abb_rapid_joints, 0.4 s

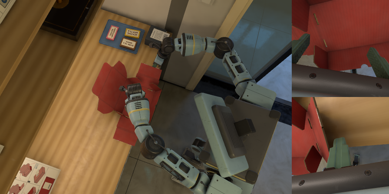R joints 103 49 -88 78 100 -65 19, 606 -287 81, 17 36 -92, 14 -93 -34, 0. L joints 117 -2 -106 51 107 -84 35, 582 -6 112, -7 0 -100, -27 -96 1, 110. Torso joints 446. Base. Camera 392 440 1591, 10 -33 -94, -88 -47 7
T_ROB_R: MoveAbsJ [103.1,49.0,-88.2,77.8,100.3,-65.1,18.6], vmax, fine, tool0;
T_ROB_R: g_MoveTo 0.0;
T_ROB_L: MoveAbsJ [116.6,-1.9,-105.7,50.9,106.7,-83.5,34.7], vmax, fine, tool0;
T_ROB_L: g_MoveTo 110.0;
Set_torso [446.2];
Set_base [0.0,0.0,0.0];

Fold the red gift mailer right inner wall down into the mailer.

T_ROB_R: MoveAbsJ [103.1,49.0,-88.2,78.0,100.2,-65.1,18.9], vmax, fine, tool0;
T_ROB_L: MoveAbsJ [118.8,9.2,-103.7,66.8,101.6,-82.3,-5.6], vmax, fine, tool0;
